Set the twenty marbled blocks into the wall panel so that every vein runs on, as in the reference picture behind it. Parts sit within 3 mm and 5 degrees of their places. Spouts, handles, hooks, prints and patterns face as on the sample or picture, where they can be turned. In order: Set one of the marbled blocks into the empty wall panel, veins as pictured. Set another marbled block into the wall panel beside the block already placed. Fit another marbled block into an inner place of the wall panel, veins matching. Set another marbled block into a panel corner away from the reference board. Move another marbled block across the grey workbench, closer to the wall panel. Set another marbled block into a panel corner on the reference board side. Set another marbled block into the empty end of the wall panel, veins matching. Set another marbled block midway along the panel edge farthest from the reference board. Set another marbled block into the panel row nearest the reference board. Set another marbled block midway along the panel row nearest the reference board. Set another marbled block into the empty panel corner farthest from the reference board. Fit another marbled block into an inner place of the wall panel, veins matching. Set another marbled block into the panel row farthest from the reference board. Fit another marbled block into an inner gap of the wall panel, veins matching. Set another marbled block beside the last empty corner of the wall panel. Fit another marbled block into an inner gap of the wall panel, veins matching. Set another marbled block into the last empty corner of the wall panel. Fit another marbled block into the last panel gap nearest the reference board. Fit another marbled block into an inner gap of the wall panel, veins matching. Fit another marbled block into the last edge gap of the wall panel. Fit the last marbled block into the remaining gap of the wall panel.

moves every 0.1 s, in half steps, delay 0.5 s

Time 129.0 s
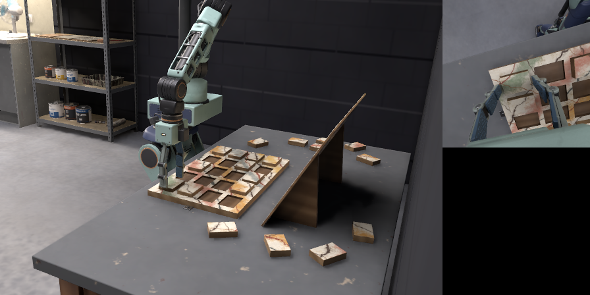C519 R468634565501600500544500590082e496511629

R568492606501512502500e535452583
R575498613501512502500
R574500612503512501500
R577500612503512501500
R577500612503512501500
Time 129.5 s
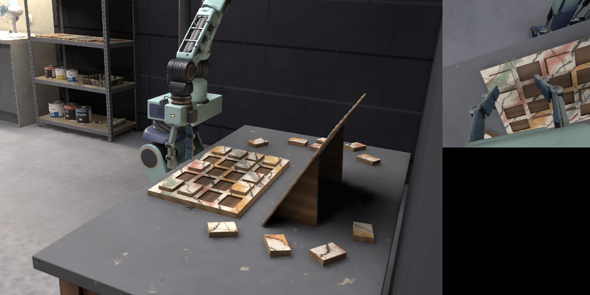C519 R476622577501600500548500588091e498500641

R578500614503512501500
R577500612502512499500e493476582
R578500609500512500500
R579500611503512501500
R579498615502510499500
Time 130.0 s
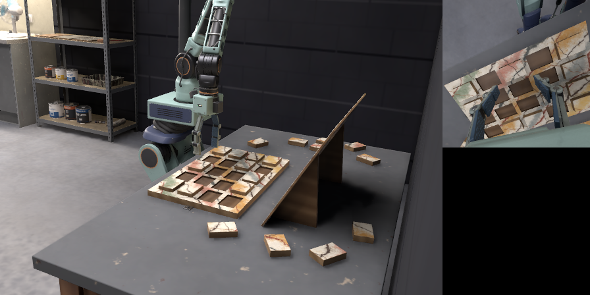C519 R494621605500600500557500582091e504488664

R577498615502510499500
R575500616501510497500
R572506615501510497500
R570514617502510499500
R569522618502510499500
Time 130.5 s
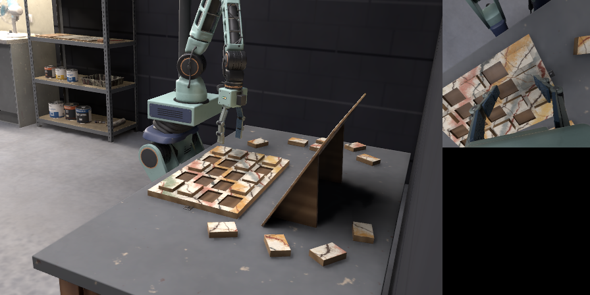C519 R516622639499600500566501575091e501481686

R561530606502508496500
R550534587502506496500e544520547
R534534559503506498500
R521528534
R509516513
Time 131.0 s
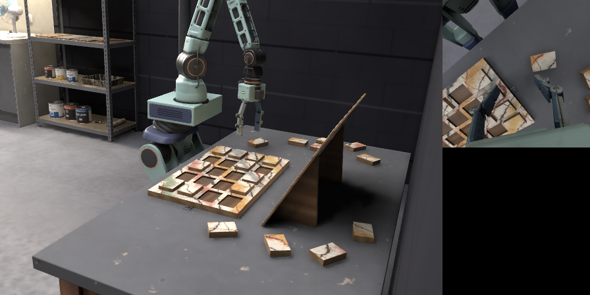C519 R535624670498600499573502568091e498480699

R505508504
hold
hold
hold
R500508500
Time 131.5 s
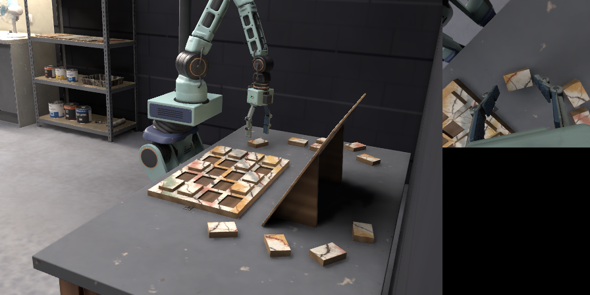C519 R544632687499600499576501564091e509485710

R503520501
R504528502
R503530501499502498500
R501526502
R500518500500500500500
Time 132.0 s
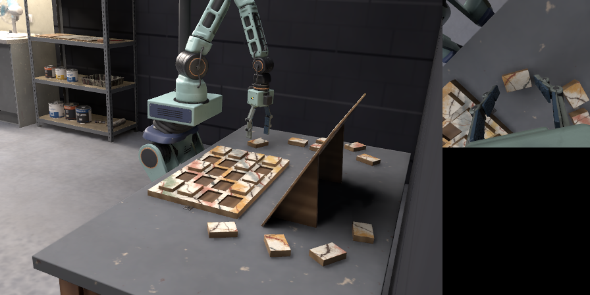C519 R545633688500600500576500565091e510485710

hold
R500502500500500500478
hold
hold
hold
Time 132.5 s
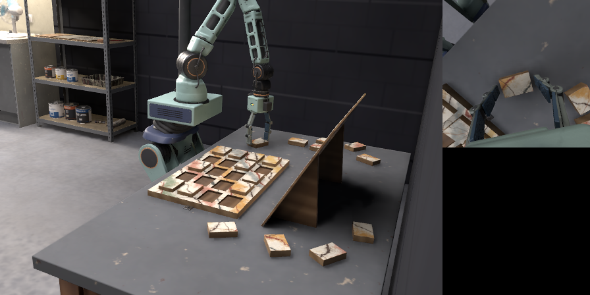C519 R545640688500600500577500564091e517489709

hold
hold
R500498500500500500494
R500492500
R500482500
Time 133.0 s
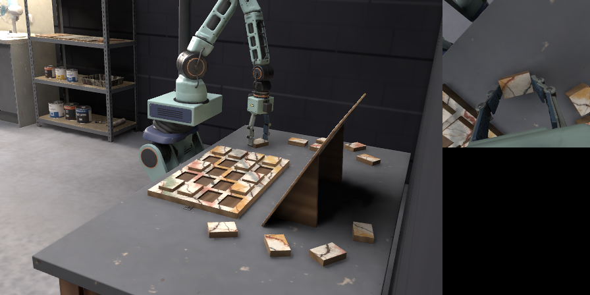C519 R545640688500600500577500564074e519489708

R499466498
R499452496500502500500
R495446482500512500500
R489450464500524500500
R478462433500544500500
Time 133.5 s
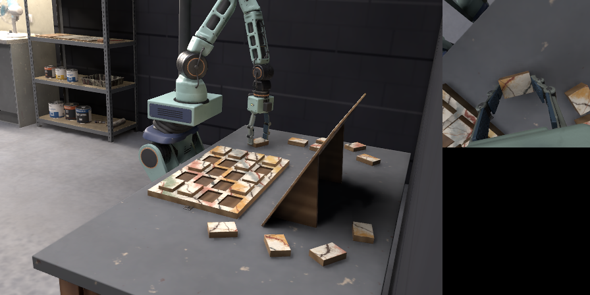C519 R545639688500600500577500564073e518489709

R470474404498564501500
R464486384498578501500
R460494375498584501500e539514478
R459498370498586501500
R458500369498588501500
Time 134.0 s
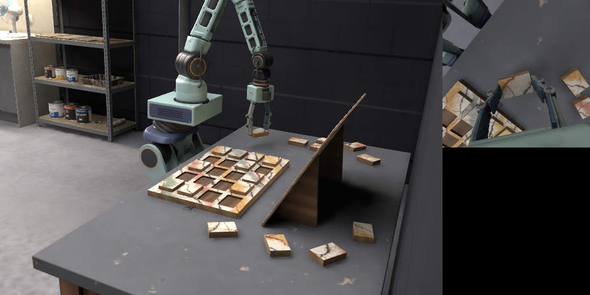C519 R544627682501600500584499554073e505483708

R458502369497586502500
R455502368497586502500
R458500371497586499500
R459500370497588499500e566556426
R458500371498586501500e562564421
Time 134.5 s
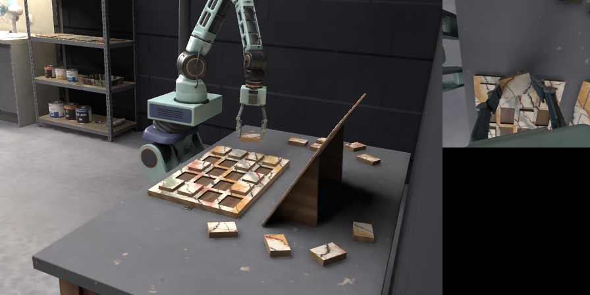C519 R534623650501600501598500481073e510484700

R458500371498584501500e549568413
R458502369497586499500e535570406
R459504373497586499500e522570402
R462510381497580499500e511570407
R467518396496570501500
